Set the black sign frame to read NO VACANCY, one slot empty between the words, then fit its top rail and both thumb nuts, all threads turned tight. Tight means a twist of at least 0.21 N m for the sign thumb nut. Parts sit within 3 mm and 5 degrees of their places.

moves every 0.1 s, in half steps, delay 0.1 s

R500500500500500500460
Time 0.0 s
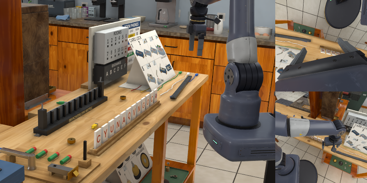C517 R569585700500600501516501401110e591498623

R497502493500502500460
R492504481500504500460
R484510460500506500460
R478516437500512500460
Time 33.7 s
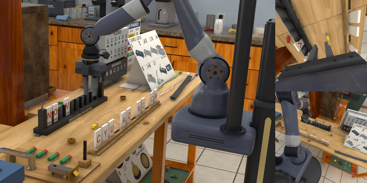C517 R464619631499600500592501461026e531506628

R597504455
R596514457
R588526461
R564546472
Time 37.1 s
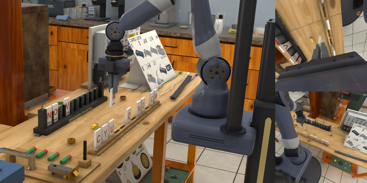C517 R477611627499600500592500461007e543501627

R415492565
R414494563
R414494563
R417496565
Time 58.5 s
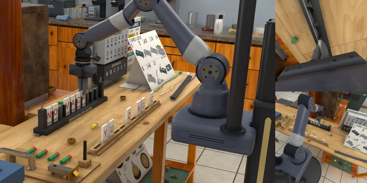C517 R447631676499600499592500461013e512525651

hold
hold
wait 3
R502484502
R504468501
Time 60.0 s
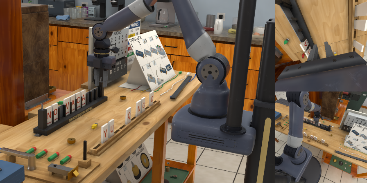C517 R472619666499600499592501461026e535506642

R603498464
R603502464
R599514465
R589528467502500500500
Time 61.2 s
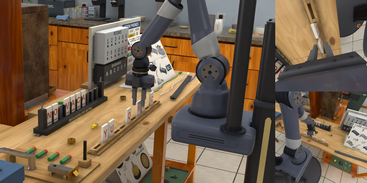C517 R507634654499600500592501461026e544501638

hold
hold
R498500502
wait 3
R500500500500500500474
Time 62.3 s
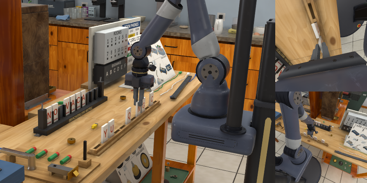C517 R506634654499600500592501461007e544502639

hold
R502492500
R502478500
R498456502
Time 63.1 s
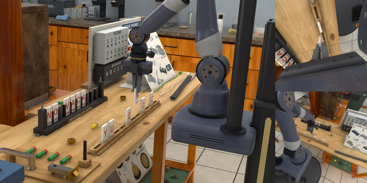C517 R502616656499600500592501461007e557498634

R425462543
R414478551
R412490553
R410494554500500500500
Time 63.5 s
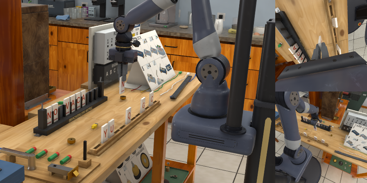C517 R484610666500600500592500461007e545501639

R410496552
R410496554
R410498554
R414504553
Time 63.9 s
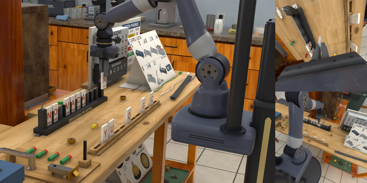C517 R464609678500600500592500461007e530510647

R423516547
R443524533
R471528518
R493520505
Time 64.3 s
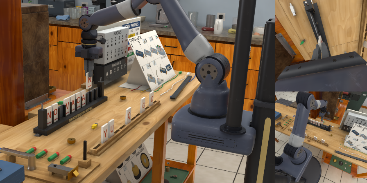C517 R451614686500600500592500461007e519519653

R500508500
hold
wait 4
R504498499
hold
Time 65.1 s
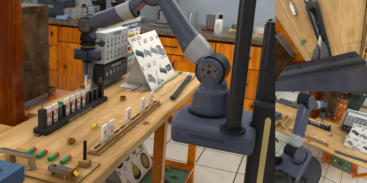C517 R451616686500600500592500461007e519520653

hold
hold
R502504500
R504510499
R504516499
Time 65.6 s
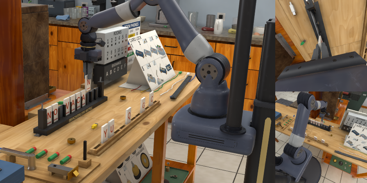C517 R451616686500600500592500461007e519520653

R502522502
R502534502
R502542500
R502542500
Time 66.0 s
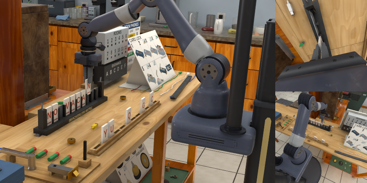C517 R451623686500600500592500461007e516523654

R502538500
R502528500
R502516500
R502506500
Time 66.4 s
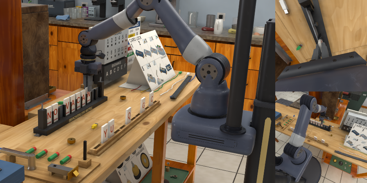C517 R451630686500600500592500461007e514525655

hold
hold
R502502500500500500519
hold
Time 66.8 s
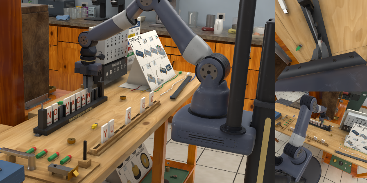C517 R451631686500600500592500461008e514525655

hold
hold
hold
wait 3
R502484500
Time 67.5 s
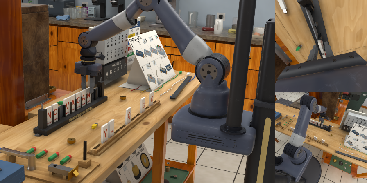C517 R451631686500600500592500461026e514525655

R504470499
R510458500
R525452501
R554458504
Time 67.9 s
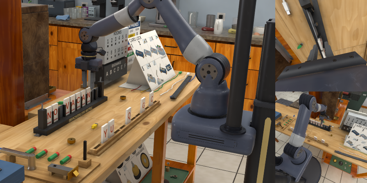C517 R453623686500600500592500461026e518521654

R583470507
R599484506
R603492507
R605496506
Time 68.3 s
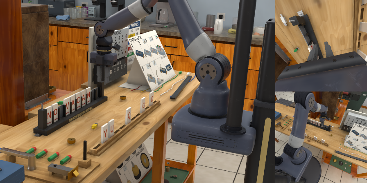C517 R473619687499600500592501461026e531511652

R605498506500500500500
R605498504
R603498505
R603500507
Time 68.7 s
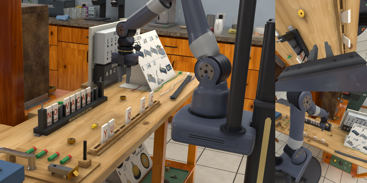C517 R496619688499600500592501461026e545504650

R605506506
R599516506
R589530506
R562546504
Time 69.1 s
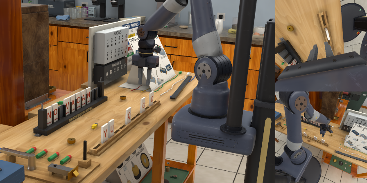C517 R518623689499600500592501461026e555501649

R535558501
R514550499
R504534499
R500516500
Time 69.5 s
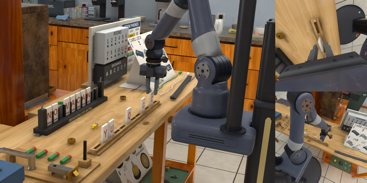C517 R522633689499600500592501461026e551503655

hold
R500500500
hold
R500500500500500500474
hold
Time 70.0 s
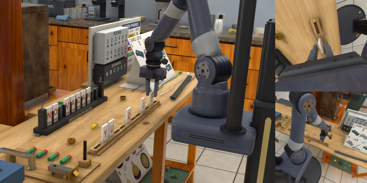C517 R522634689499600500592501461024e550504656

hold
hold
hold
hold
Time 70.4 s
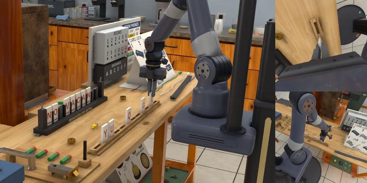C517 R522634689500600500592501461007e550504656

R502496500
R502484500
R500468500
R493442503
R485420507
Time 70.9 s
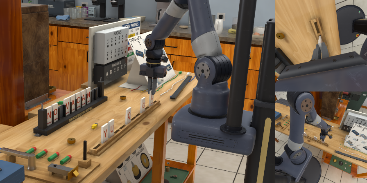C517 R522629690499600500592501461007e554501651

R467422510
R447436512
R423454511
R404470510
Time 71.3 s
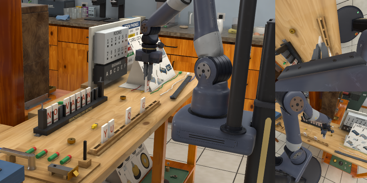C517 R513613692500600500592501461007e555500646

R394484508
R391492506
R393496506
R393496506
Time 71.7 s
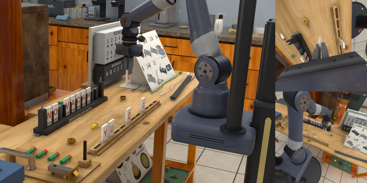C517 R489610694500600500592500461007e542505651

R393496506
R395500506
R403510506
R416520506
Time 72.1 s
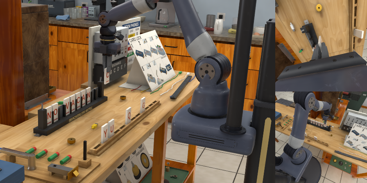C517 R466609695500600500592500461007e527515656

R447526502
R478526500
R496514501
hold
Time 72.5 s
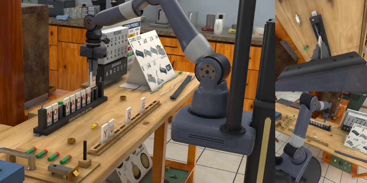C517 R455615696500600500592500461007e521520658

hold
R502500500
hold
hold
R502504500
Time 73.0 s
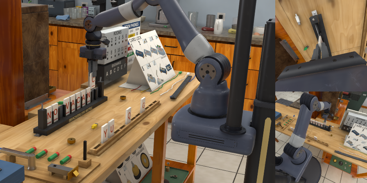C517 R455615696499600500592501461007e521520658

R504510499
R504516499
R502522502
R500532502
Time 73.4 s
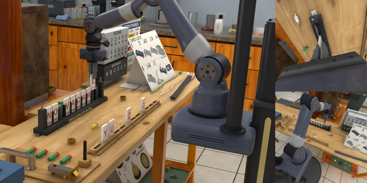C517 R456618696500600500592500461007e520521658

R502542500
R502542500
R502538500
R502528500
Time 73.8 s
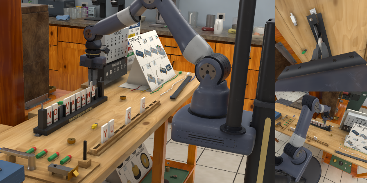C517 R455627696500600500592500461007e517525660

R502516500
R502506500
hold
hold
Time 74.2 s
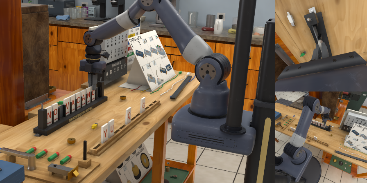C517 R455631696499600500592501461007e516526660

R502500500500500500519
hold
hold
hold
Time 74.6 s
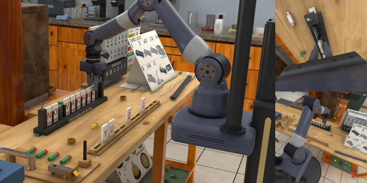C517 R455631696499600500592501461026e516526661

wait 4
R502486500
R502472498
R502458491
R506450478
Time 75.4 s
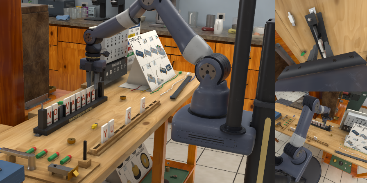C517 R455627696499600500592501461026e518523659

R513458449
R517470419
R519484405
R520492401
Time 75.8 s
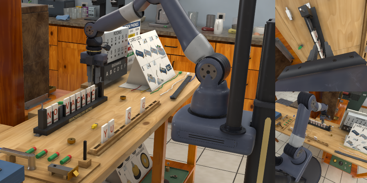C517 R458619683499600500592501461026e523515650

R521496398
R521498398
R522498400
R522498400
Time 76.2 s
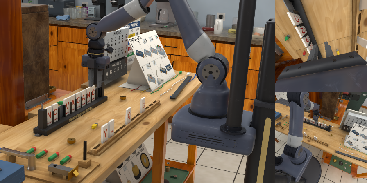C517 R462619660499600501592501461026e527510639

R522498400
R520498401
R520498401
R522498400
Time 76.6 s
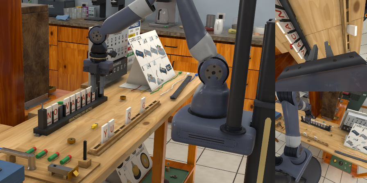C517 R466619638499600501592501461026e531506630

R522500400
R520500401
R520498401
R522498400
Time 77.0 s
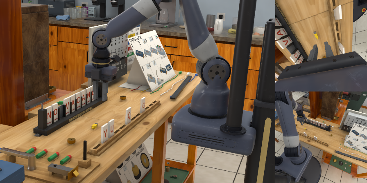C517 R470619615499600501592501461026e534505621

R520500401
R520506401
R520518404
R518530415
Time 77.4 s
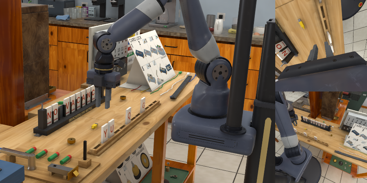C517 R474620593499600500592501461026e534506612

R513546442
R507556470
R502550489
R502534498
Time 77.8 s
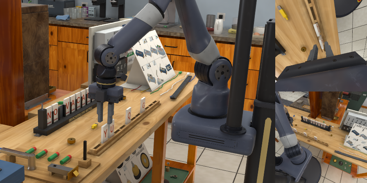C517 R476630582499600500592501461026e529511605

R502516502
R502504502
hold
hold
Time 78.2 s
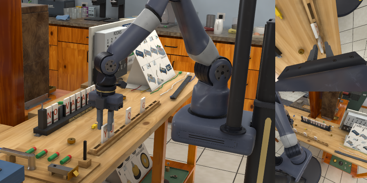C517 R476634582499600500592501461026e527512605

hold
hold
R500498502
R499498504
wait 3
R502500500500500500474
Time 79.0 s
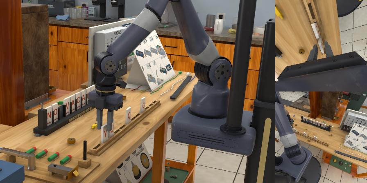C517 R476634582499600500592501461026e527512605

hold
hold
R500498502
hold
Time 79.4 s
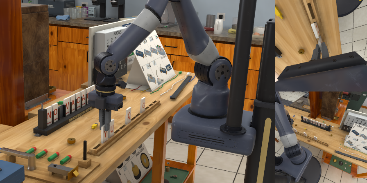C517 R476634582499600500592501461007e527512605

hold
R502490502
R502476502
R498454502
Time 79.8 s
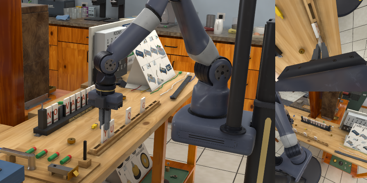C517 R476631582499600500592501461007e528511605

R491428506
R483418516
R475426527
R471444550
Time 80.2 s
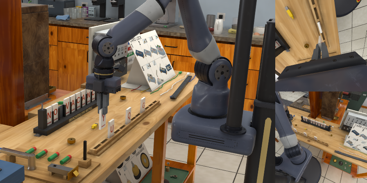C517 R472616585499600500592501461007e535506610

R477462580
R483474603
R488486608
R490492610
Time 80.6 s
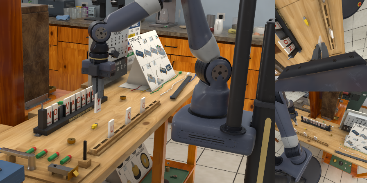C517 R468610605499600499592500461007e537504619

R490494610
R491494612
R491492612
R493492611
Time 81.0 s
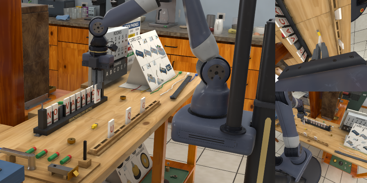C517 R466608630499600499592500461007e537504628

R493494611
R491494612
R490494610
R492494609
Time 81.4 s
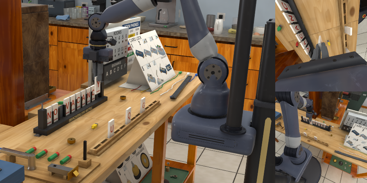C517 R464607654499600500592500461007e534506636

R493494611
R490494610
R490494608
R492494607
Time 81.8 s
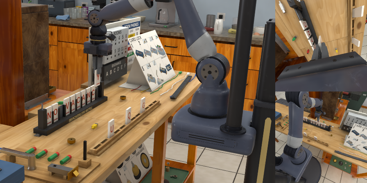C517 R462606678499600500592500461007e530510647

R493494611
R492502605
R492514597
R495524572
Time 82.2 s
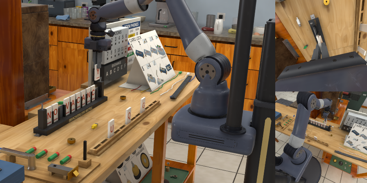C517 R460607701500600500592500461007e525517658

R499528539
R501522514
hold
hold
